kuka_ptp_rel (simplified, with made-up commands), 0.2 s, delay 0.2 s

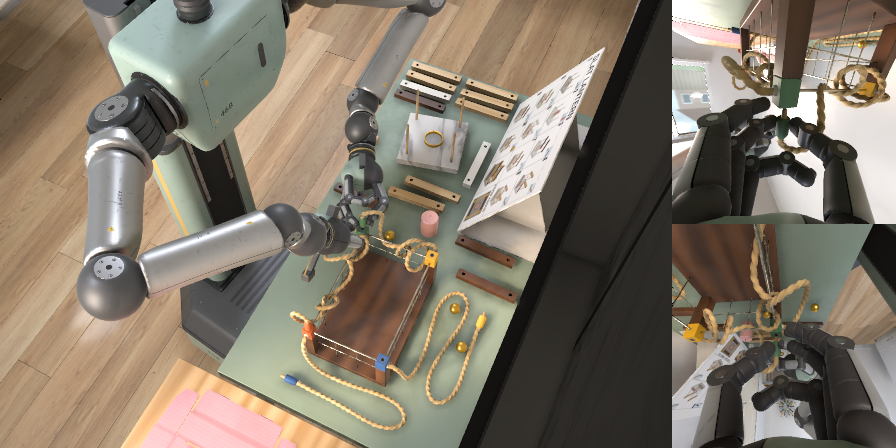R joints 106 50 -113 126 -45 16 -22, 410 -68 178, -10 53 -84, -98 -19 -1, 13, tips 0 -19 145, 23 11 147, 0 11 147, -23 -21 97. L joints 52 54 -120 127 46 -5 -50, 411 4 143, 59 -81 -6, 81 59 -4, 11, tips 0 14 144, 23 -24 146, 0 -14 149, -23 22 97. Torso joints 720. Base. Camera 905 -639 1442, -35 39 -85, 81 59 -6

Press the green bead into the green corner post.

R: GRIP(13.0)
L: PTP_REL {A1 -0.07, A2 -0.19, A3 0.06, A4 -0.20, A5 0.02, A6 -0.03, A7 0.05}
L: GRIP(0.0)
